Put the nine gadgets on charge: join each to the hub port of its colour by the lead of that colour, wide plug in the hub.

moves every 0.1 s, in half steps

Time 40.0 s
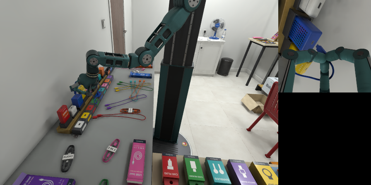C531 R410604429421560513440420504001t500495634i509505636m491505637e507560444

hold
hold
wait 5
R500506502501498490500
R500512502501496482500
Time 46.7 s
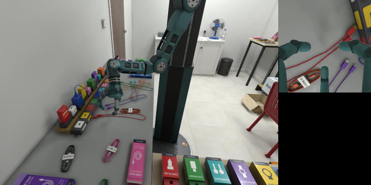C531 R462627412480597485453504588067t500459649i537521649m463521649e529574454

R525514491487516485500
hold
hold
R498500500t500499500
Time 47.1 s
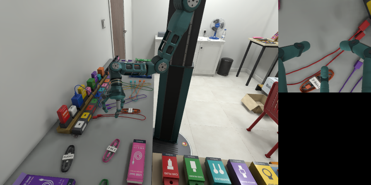C531 R466629411485597480460512591069t500458650i537521650m463521650e531575455

hold
hold
R500516502
R500532502
R500536502500500498500
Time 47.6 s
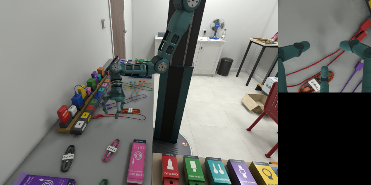C531 R466632411485597480460512591069t500458650i537521650m463521650e531575455

R500528502
R500518500
R500512500
R490506499
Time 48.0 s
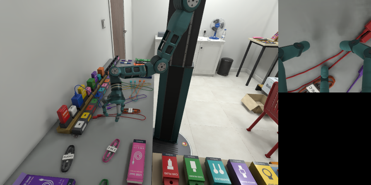C531 R466637411486597480460513591069t500458650i537521650m463521650e530574455

R480502499
R474500498
R472500498
R472500498
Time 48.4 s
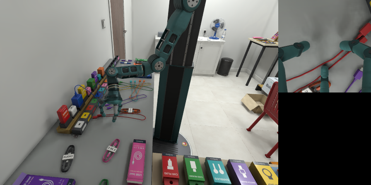C531 R461637411486597480460513591069t500458650i537521650m463521650e525572454

R474500498
R474500498
R474500498
R474500498
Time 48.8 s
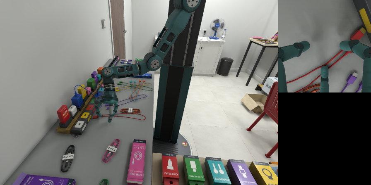C531 R456637410486597480460512591069t500458650i537521650m463521650e519569453

R474500498
R474500498
R472500498
R474500498
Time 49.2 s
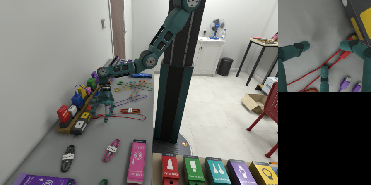C531 R450637410486597480460512591069t500458650i537521650m463521650e513566452

R476502495
R483500489
R491500480
R497500476
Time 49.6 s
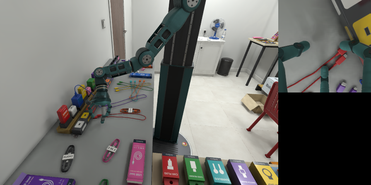C531 R446637408486597480460513591069t500458650i537521650m463521650e508562450

R499500474
R499500474
R499500476
R501500476
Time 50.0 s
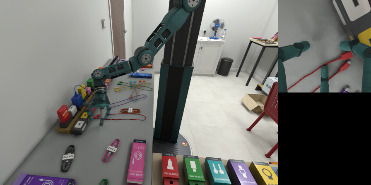C531 R446637403486597481460512591069t500458650i537521650m463521650e506560447

R504500474
R508500473
R510502473
R511502475
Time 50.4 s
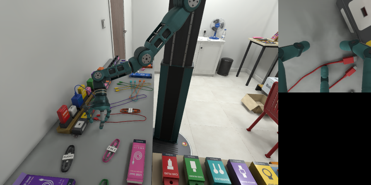C531 R447637397486597481460512591069t500458650i537521650m463521650e507560445

R508500473
R508500473
R506500474
R508500473
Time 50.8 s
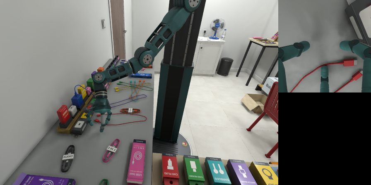C531 R449637392486597481460512591069t500458650i537521650m463521650e507559442

R508500473
R508500473
R507498476
R503490484
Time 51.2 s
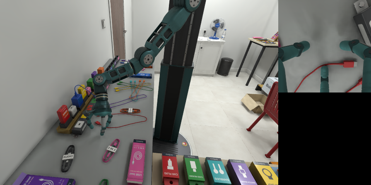C531 R451637387486597481460512591069t500458650i537521650m463521650e508559439

R502480492
R500462500
R500452502
R500464502
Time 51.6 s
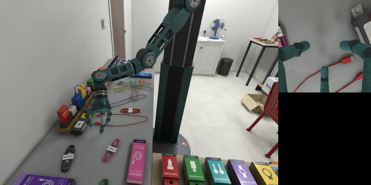C531 R451630386486597480460512591069t500458650i537521650m463521650e510561440

hold
hold
hold
hold
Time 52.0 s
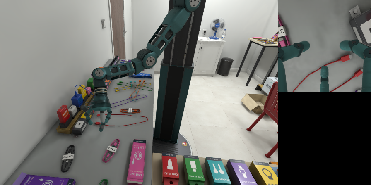C531 R451628386486597480460513591069t500458650i537521650m463521650e511561440

hold
R490472503504500506500
R478448507509502514500t500503496i497498496m503498496
R469442526522514531500t500507492i492496489m507496489
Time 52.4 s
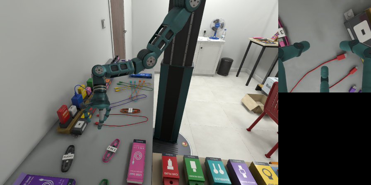C531 R448623387482597483460508591067t500458650i536521650m464521650e511562440

R471460548533528544500t500512487i490494487m510494487
R489514557532530542500t500511490i491495490m509495490
R507568554526524531500t500508494i491495495m509495495
R512588537517514517500i492495499m508495499
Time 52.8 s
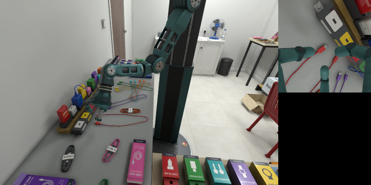C531 R445625398456590508478481596041t500471637i525514637m475515637e524570442

R507574520508506508500i491495500m509495500
R502544506t500502500i496497500m504497500
Rt500505500i496498500m504497500
Rt500506500
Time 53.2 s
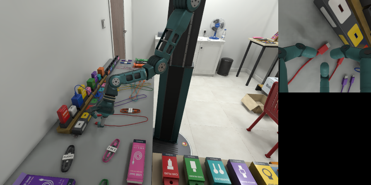C531 R446635400454588513481476595028t500474637i518510637m482510637e526571443

hold
Rt500505500
Rt500502499i496498498m504498498
Rt500501500i499500500m501500500
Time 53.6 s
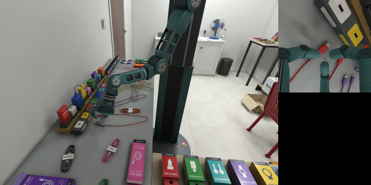C531 R446635400454588513481476595021t500480637i516509637m484509637e526571443

Rt500501500
hold
hold
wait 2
R500512498
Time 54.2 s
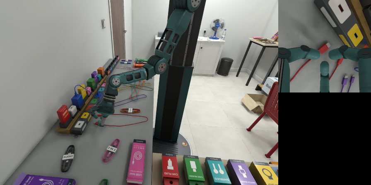C531 R446635400454588513481476595019t500481637i515509637m485509637e526571443

R500524498502498498500
R500528500
R500524500
R502518500
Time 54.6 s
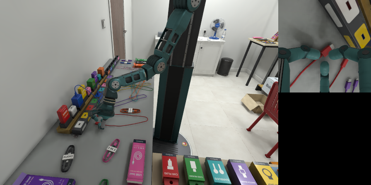C531 R446640400454588513480476595019t500481637i515509637m485509637e524570442

R502512500
R500510500
R500508500
R500506500
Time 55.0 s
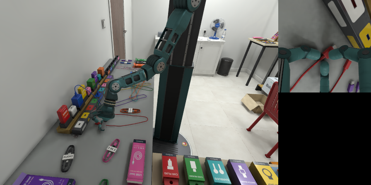C531 R446642400454588513480476595019t500482636i515509637m485509637e524569441

R500508500t500502500i497498500m503499500
Rt500504500i495497500m504498500
R500508502m504498500
R500508502t500504500i495497499m504498500
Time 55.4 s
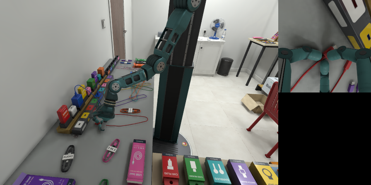C531 R446642400454588513480476595011t500485636i512507637m488507636e523569441

Rt500504501i495497500m504498501
Rt500504501m504498501
Rt500504500i496497500m499500500
Rt500500499i496498500
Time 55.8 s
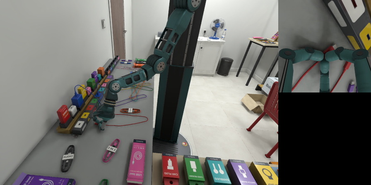C531 R446642400454588513480476595005t500489637i509505637m490506638e523569441

Rt500500499i495497500
Rt500501499i499500500m502499499
Rt500504498i497498498m506497497
Rt500506497i495497496m509495495
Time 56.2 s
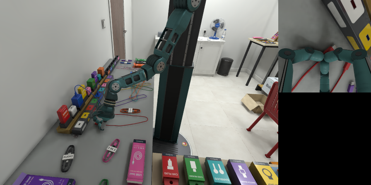C531 R446642400454588513480476595005t500489636i507504635m489506637e523569441

Rt500507495i492496494m510494493
Ri494497496
Rt500506496
hold
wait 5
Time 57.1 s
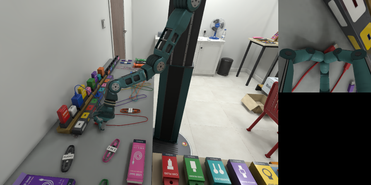C531 R446642400454588513480476595001t500490636i506503634m491505636e523569441

R500500500
R500494500
R500486500i495497497m507496495
R500478500t500504497i496498498m506497496
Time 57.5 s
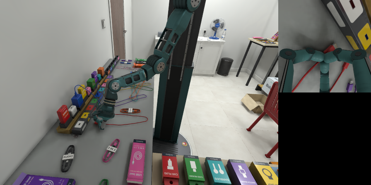C531 R446640400455588513480476595001t500490636i506503634m491505636e524570442

R500474500
R500472500
R500482500t500505497
hold
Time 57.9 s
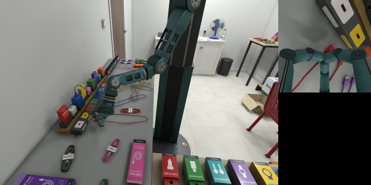C531 R446636400454588513480476595001t500490636i506503634m491505636e525570442

R500500500
hold
R500494500t500506496i495497496m507496494
R498472500502494500500t500508495i492495494m510494492
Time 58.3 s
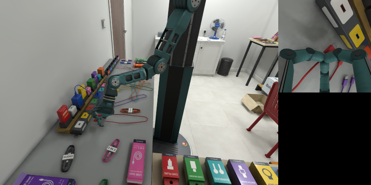C531 R446635400454588513480476595001t500490636i506503635m491505636e525570442

R492446498506484500500t500508494
R476424497514462501500m511494491
R462418496522440501500i491495493
R456430499524424499500t500509494m512493491
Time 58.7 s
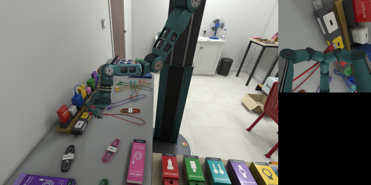C531 R440620399450586508452465581001t500491636i505503635m491505636e520568441

R460448502522418499500t500510493i489494491m513492489
R466466506520418497500t500511492i488493490m514492488
R473476510518418497500t500512491i487493489m515491486
R479486513514416497500
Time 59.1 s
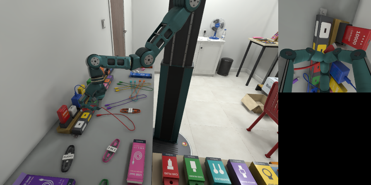C531 R434613400452587490416458535000t500491636i505503635m491505637e508559439

R485494515512416497500
R489498519510416497500
R493498520512414497500
R498500526514416499500
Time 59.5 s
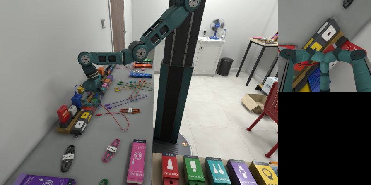C531 R432613404466589471411459478000t500491636i505503635m491505637e499551440

R501500526516416501500
R506502530522418503500
R508498532528420504500
R508498532536422504500
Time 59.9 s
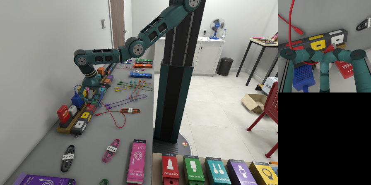C531 R433613411481594471440466428000t500491636i505503635m491505637e495546438

R508498534542426506500
R506500534549430509500
R504502534553436513500
R498502532557442521500
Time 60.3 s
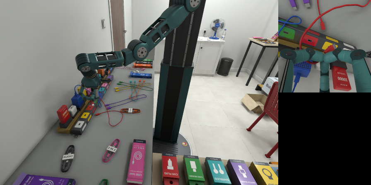C531 R434613417484598493479489403000t500491636i505503635m491505637e499548433

R496504532560446531500
R492510531557452543500
R488514529547458553500
R488520527532460564500m515491487
